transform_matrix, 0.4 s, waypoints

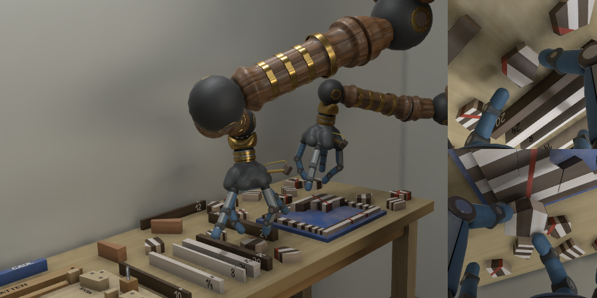R 590 -25 97, 15 9 -98, 83 53 17, 43, tips 0 -30 178, 116 0 177, 0 33 179, -116 0 177. L 437 374 62, -17 3 -98, -97 -18 17, 63, tips 0 41 179, 146 0 157, 0 -41 179, -144 0 160. Base. Camera -682 1307 590, 78 -59 -21, -61 -79 -4
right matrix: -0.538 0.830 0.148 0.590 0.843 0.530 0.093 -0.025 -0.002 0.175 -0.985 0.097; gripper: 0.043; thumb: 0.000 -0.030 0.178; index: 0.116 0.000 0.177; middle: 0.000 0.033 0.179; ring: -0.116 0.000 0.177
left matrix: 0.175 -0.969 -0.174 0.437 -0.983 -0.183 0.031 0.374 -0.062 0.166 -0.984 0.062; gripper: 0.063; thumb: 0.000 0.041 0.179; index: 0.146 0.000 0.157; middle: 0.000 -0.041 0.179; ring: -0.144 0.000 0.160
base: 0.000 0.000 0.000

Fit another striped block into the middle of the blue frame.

right matrix: 0.145 0.975 0.170 0.548 0.989 -0.143 -0.024 0.019 0.000 0.172 -0.985 0.097; gripper: 0.028; thumb: 0.000 -0.018 0.173; index: 0.115 0.000 0.177; middle: -0.002 0.009 0.167; ring: -0.116 0.000 0.176
left matrix: 0.175 -0.969 -0.174 0.436 -0.983 -0.183 0.030 0.374 -0.061 0.165 -0.984 0.062; index: 0.146 0.000 0.158; middle: 0.000 -0.042 0.179; ring: -0.147 0.000 0.156
